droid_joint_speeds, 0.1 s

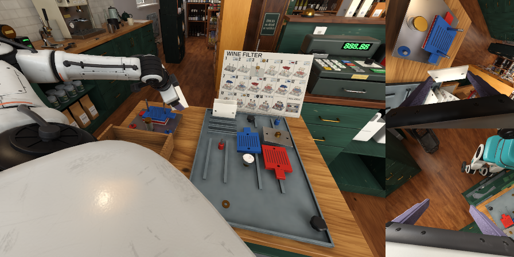R joints 170 54 -141 83 126 -115 17, 360 -421 419, 0 0 -100, 0 100 0, 128. L joints 63 106 -72 121 49 -60 17, 418 603 154, 53 47 -71, 7 81 58, 109. Torso joints 387. Base. Head 54 41. Camera 119 68 504, 44 61 -66, 81 -59 0

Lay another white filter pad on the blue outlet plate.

[-0.01, -0.01, 0.00, -0.01, 0.00, 0.00, 0.00, 0.00, 0.22, 0.44, -0.26, -0.02, 0.20, 0.34, 1.17, 0.23, 0.000, 0.000, 0.000, 0.00, 0.00, 0.00]
